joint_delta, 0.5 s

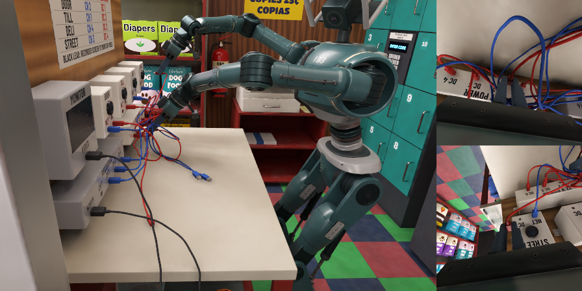R joints 122 33 -118 78 -87 61 -134, 651 -215 252, 57 -1 -82, 2 100 0, 11. L joints 98 7 -112 70 -118 57 -102, 661 10 92, 66 -1 -75, 1 100 0, 11. Torso joints 401. Base. Camera 517 1041 456, -8 -92 -38, -100 7 4

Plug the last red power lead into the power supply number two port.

R500501500500500500498489 L477447507407518486459489 B500500500
